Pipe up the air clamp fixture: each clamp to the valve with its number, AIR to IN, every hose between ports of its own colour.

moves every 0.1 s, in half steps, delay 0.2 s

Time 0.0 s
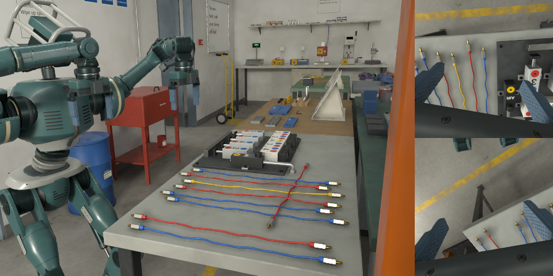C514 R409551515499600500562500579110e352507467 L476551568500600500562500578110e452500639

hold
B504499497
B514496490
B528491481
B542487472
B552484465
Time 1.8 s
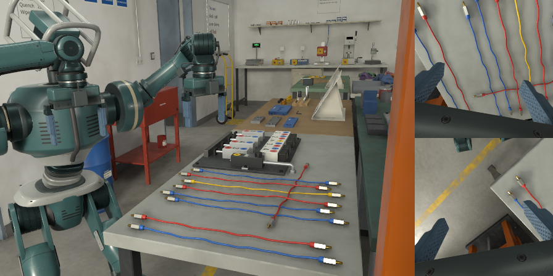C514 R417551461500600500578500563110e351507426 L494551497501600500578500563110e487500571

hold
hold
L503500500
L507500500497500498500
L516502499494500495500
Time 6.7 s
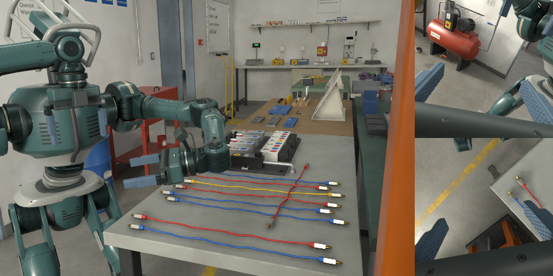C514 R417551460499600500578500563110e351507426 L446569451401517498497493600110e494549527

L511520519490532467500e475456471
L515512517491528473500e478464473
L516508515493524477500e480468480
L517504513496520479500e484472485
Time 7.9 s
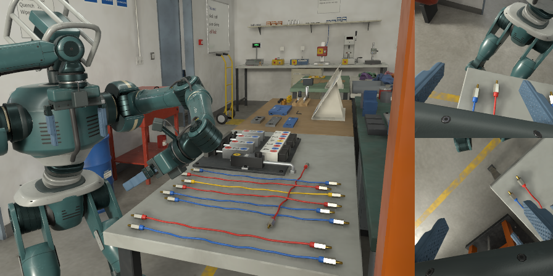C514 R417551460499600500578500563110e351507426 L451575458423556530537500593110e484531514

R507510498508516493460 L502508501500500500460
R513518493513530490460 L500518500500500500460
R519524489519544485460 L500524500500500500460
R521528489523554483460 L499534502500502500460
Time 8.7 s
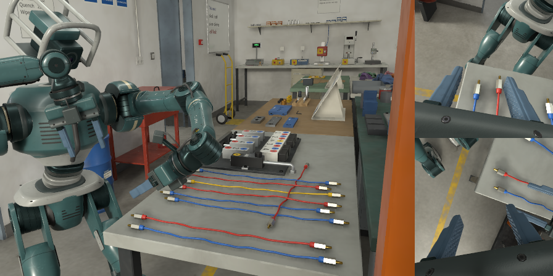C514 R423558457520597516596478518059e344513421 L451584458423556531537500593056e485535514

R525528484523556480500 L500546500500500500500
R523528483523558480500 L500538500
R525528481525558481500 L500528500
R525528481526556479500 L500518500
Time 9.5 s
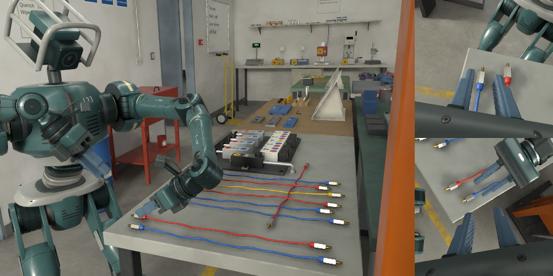C514 R433571450560579514564463433028e330522417 L451598458423556531537500593028e485543512

R521526476525558481500
R521526476523558480500
R521528476523558480500
R519528475526558479500
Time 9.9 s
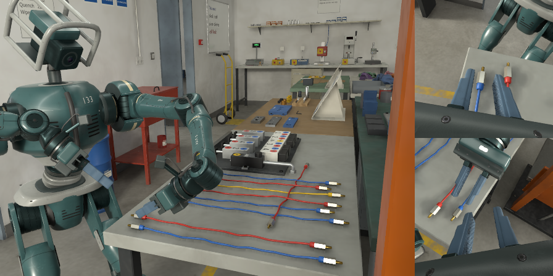C514 R438576445573568498525471408028e329525416 L452598458423556531537500593028e484543512

R518526473526558479500
R517526475523556480500
R515524477521550483500e538546496
R511518483515538487500e533528500
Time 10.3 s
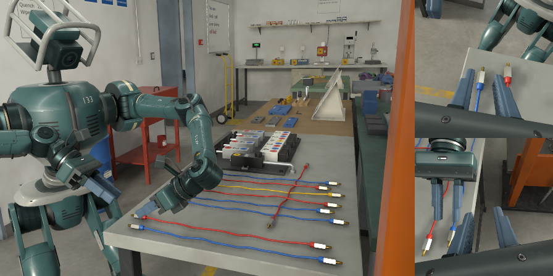C514 R442582440577560478481488403028e335537413 L451598458423556531537500593028e484543512

R506510489510524490500
R504506495505512496500
hold
hold
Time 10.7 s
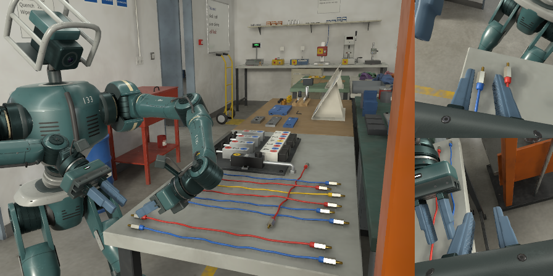C514 R444586437575556465458500409028e341544413 L452598458423556531537500593028e485543512

hold
hold
hold
R499500502
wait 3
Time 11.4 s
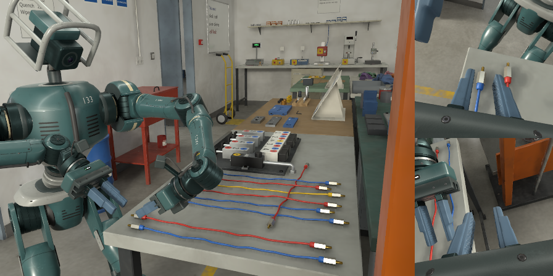C514 R444586437575556465457500410028e342545413 L452598458423556531537500593028e484543512

L497510500
L495522504
L494538505
L494548505e496520492
L495542504
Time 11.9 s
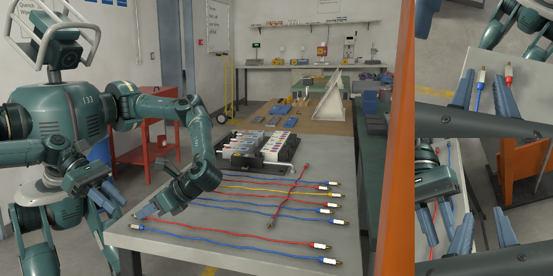C514 R444586437575556465457500410028e342545413 L451600459423556531537500593028e484544512

L497528500
R500500500 L500516500
L500508500500502500472
hold
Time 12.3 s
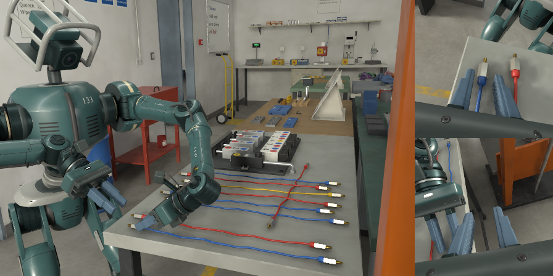C514 R444586437575556465457500410028e342545413 L450608459423556531537500593028e484548511

hold
hold
hold
hold
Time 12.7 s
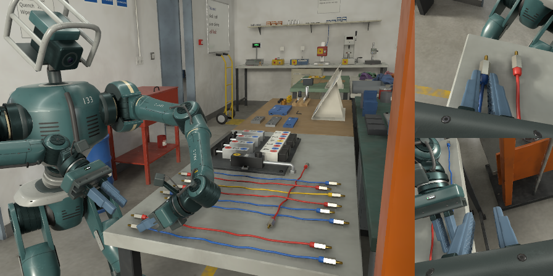C514 R444586437575556465457500410028e342545413 L450609459423556531538500593011e483549510

R501500483 L499484504
R506502462 L497470513500500497500
R520502437 L488468541496500492500
R534502423 L478474574494500488500
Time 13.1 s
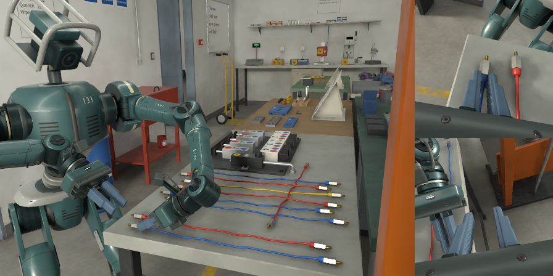C514 R444586436575556465457500410028e341545413 L450608460423556531538500593010e484548511

R564500443e536494502 L469480600494502485500e547430586
R598500487e588494510 L462486612495502484500e543446596
R622500525e620500521 L451488614493504482500
R630500547e632502535 L437486608490504480500
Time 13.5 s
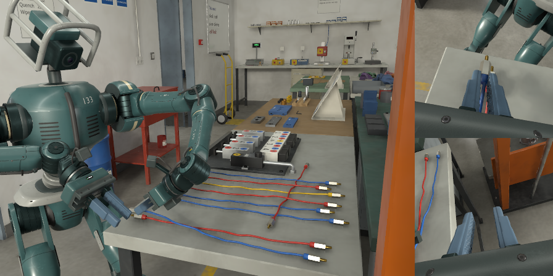C514 R452587422575556465457500410028e342545413 L446603474428563529538500592011e493536525

R630500554500502497500e634504549 L413482574490504477500
R630500557 L389480526491504476500
R623510554 L379482483491504478500
R612524551 L382484460493502482500
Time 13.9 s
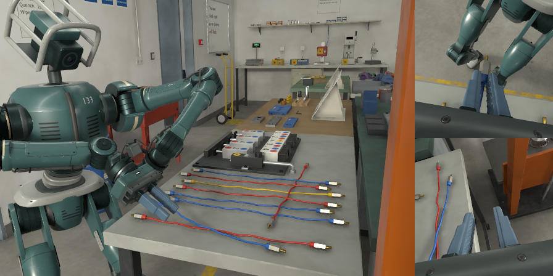C514 R478587429575556464457500410028e368545420 L432600495439575526540501592010e496524539

R584536539 L402486457494500488500
R543540523e539522538 L432490468494500491500
R511534509 L462494481
L484496491498500499500
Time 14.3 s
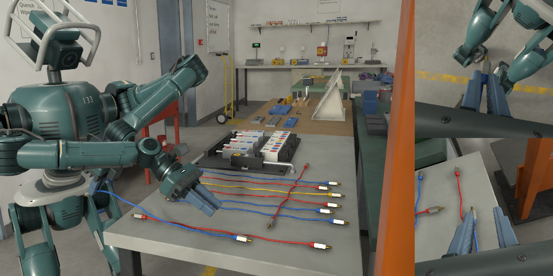C514 R501591439575556464457500410028e390550434 L409597490452584523542499591010e483514522

hold
R500500500
hold
hold
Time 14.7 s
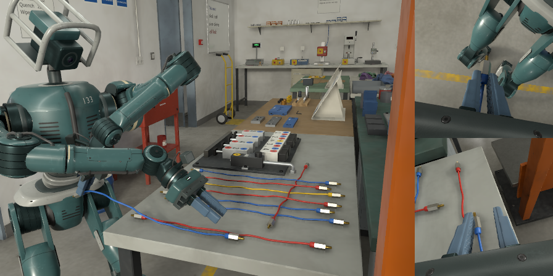C514 R503596440575555464457500410028e391552436 L404596487454586522542500591010e479513518

R502508504500498500500
R506516509500496500500
R511532516500492503500
R515542519499490502500
R514550521500492500500
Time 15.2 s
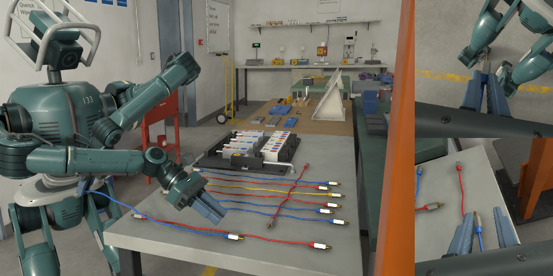C514 R503597441575556465458500409028e391553436 L404596487454586522542500591010e479513518

R511552516500494500500
R506540509
R502524504500498500500
R500512500
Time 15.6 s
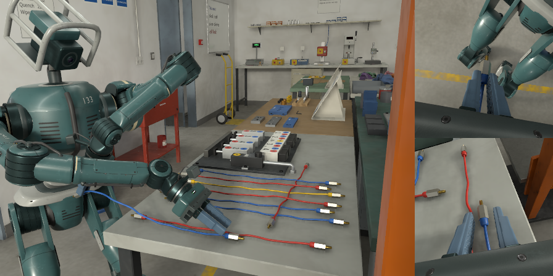C514 R506607445577556470463500407028e394559440 L404596487454586522542500591010e479513518

R500506500500500500471
hold
hold
R498506496
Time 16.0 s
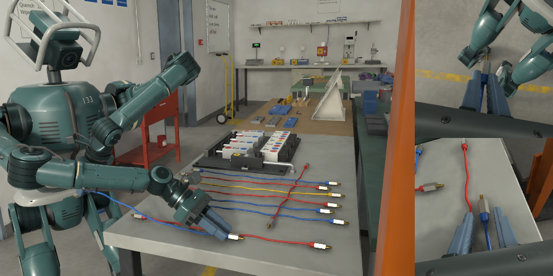C514 R506610445578556470464500407028e394561441 L404596487454586522542500591010e479513518

hold
hold
hold
hold
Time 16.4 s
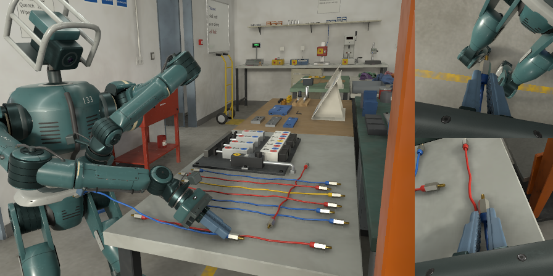C514 R507610446578556471464500407011e394561441 L404596487454586522542500591010e479513518

R495490496503502502500
R494474498508506503500
R494458498519518505500e504470498
R493454500534532506500e511470506
R494458501544538506500e514478511
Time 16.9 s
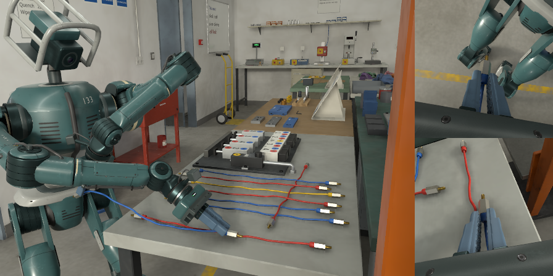C514 R506607445576558470461504408010e393560440 L404596487454586522542500591010e479513518

R494466501547540508500e512484514
R494468501547542508500
R493466502547542508500 L500498500
R493466502548542506500 L508486499495504496500
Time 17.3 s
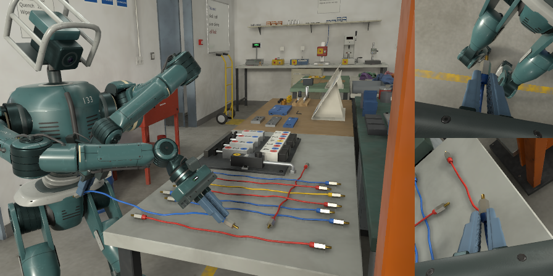C514 R504599445564571471437527428010e396555442 L404596487454586522542500591010e479513518

R493466502548542506500 L522470497490508490500
R491466506547542508500 L548446494480516480500e493442545
R487466507547542508500 L576432490472522471500e495430566
R481466508547542508500 L607440486467526467500e504442581
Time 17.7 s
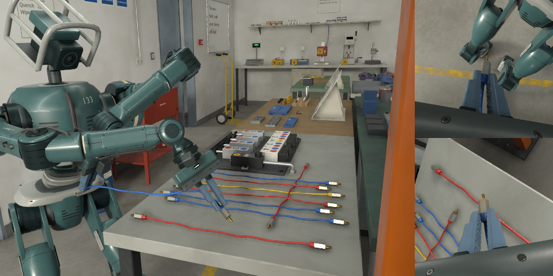C514 R503591446552583480417543464010e399551446 L408592487459589519546502589010e479510520

R477468507547542508500 L628462484465528463500
R474472505547542508500 L639480483465526463500
R470478500548542506500 L643490481467526464500
R471484495548542506500 L646494481467526464500e528506579
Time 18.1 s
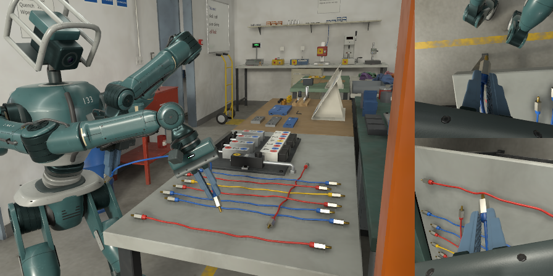C514 R499584447543590496410543507010e401547448 L431581484484599501564510576010e480498536

R474490491547542508500 L646494481467526464500e539530580
R480492487547542508500 L645494482467526464500e554560581
R485492481547542508500 L643496484467526464500e554580584
R489492479545540507500 L637494482468524466500e542580580
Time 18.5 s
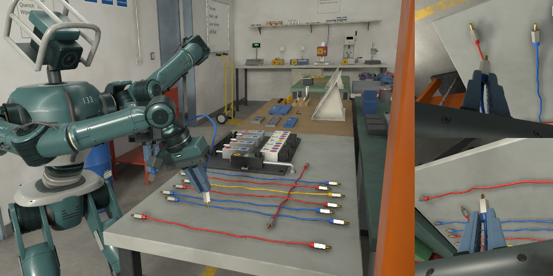C514 R493581446539591515417528548010e398548444 L461579479505597477580509560010e488501553

R490494480541536506500 L623492484472522468500
R495496484530526503500 L591494489478516476500e517552551
R500498487519516502500 L558498494487510485500e513542533
R502498494509508502500 L528500496493504492500e508526516
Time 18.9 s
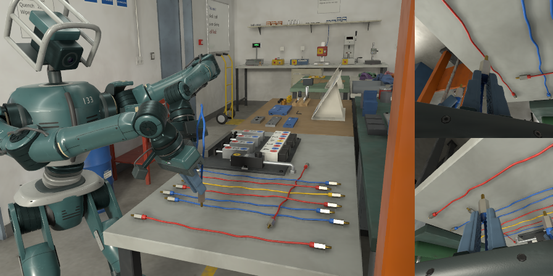C514 R490579442542585532434505575010e396549442 L487577475520587454590502543010e496516570

hold
R500498500500500500500 L500502500
hold
hold
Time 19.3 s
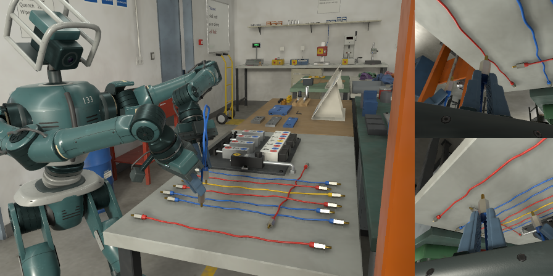C514 R491579441543583535438499578010e396549442 L493577475523583450592499540010e498522574

L500500500
hold
B500502503
B500506506
B500509509
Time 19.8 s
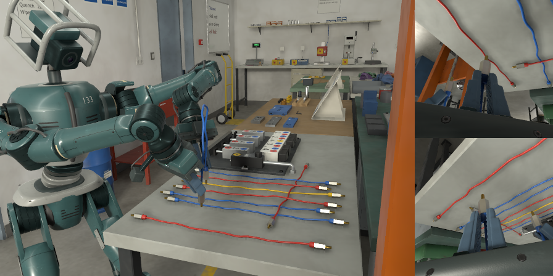C514 R491579441543583535437499578010e396549442 L493577475523583450591499540010e498522574

B501512513
B501515516
B502518519
B502521522
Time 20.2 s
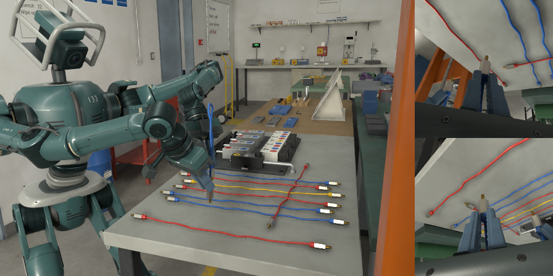C514 R497579447542583536435499576010e402549444 L498577481525583451590499543010e500522580

B502523526
B501526528
B501529531
B502531533
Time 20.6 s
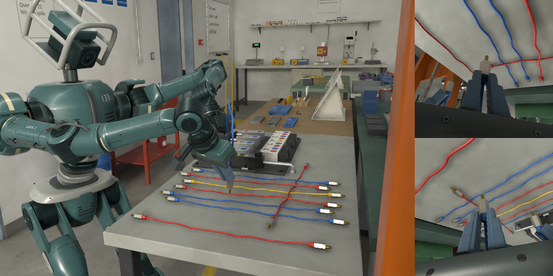C514 R511579461539583539430499571010e415549451 L509577495528583452587499549010e504522593

R502500501 B502532535
B502534537
B502536539
B502538541
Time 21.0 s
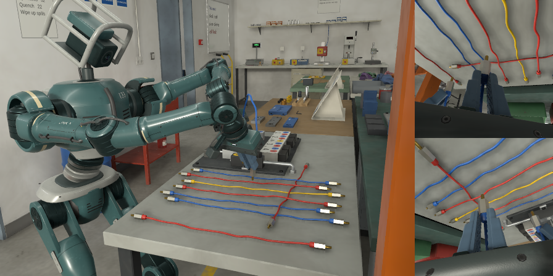C514 R528579483535583543423499564010e433549464 L523577517532583455582499558010e508522613

B502539542
B502539542
B503540543
B503540543
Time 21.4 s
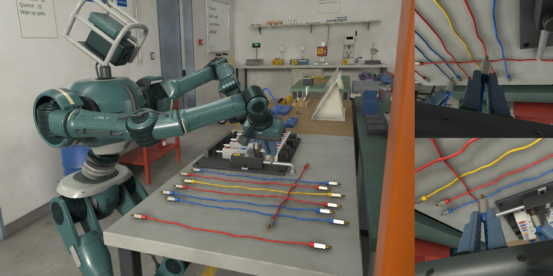C514 R547579512529583547416499554011e454549481 L537577545538583460574499567010e511522638

B502540543
B502540543
B502540543
B502539542
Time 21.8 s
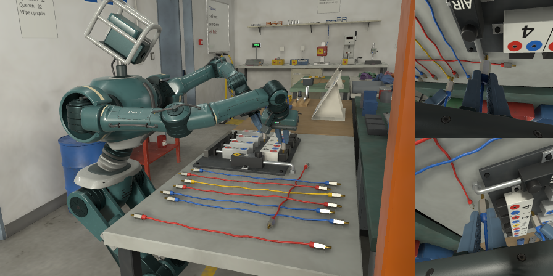C514 R562579545523583550410499543011e474549502 L549577577542583465565499576010e510522665

B502538541
B502536540
B502535538
B502533536
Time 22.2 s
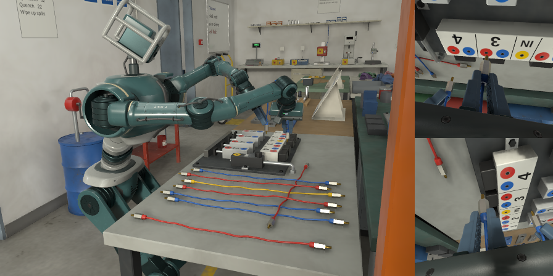C514 R573579579517583552405499531011e491549525 L556577608547583470555499584010e507522692

B502531534
B502529531
B502527529
B502524526
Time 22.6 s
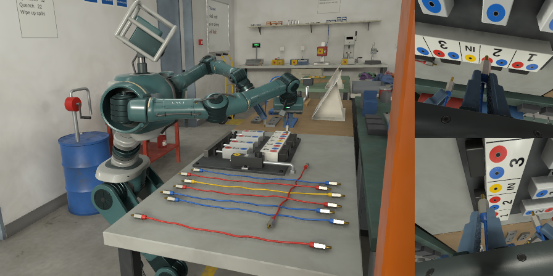C514 R578579608511584554402499521011e503549547 L558577635549583475545499589010e500522714

B501522523
B501519520
B501516517
B501513514
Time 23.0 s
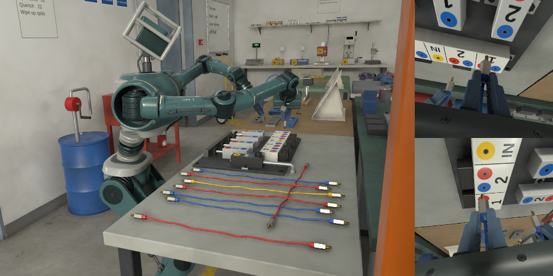C514 R581579629507583555401499514010e511549563 L558577655551583479539499592010e495522730

B501510511
B501506507
B501503504
hold
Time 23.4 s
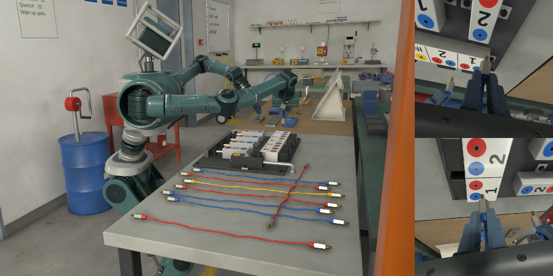C514 R581579640505583555400499510010e514549573 L558577665552583481535499594010e491522738

hold
hold
hold
hold
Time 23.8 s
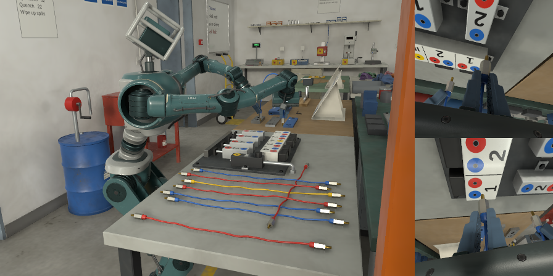C514 R581579641505583555400499509010e515549574 L558577666552583482535499594010e490522739

hold
R500494490 L500496490500502500500
R499492482501502498500 L502494481
R499508474 L504510475500502500500
R499528474500504500500 L504530475500504500500
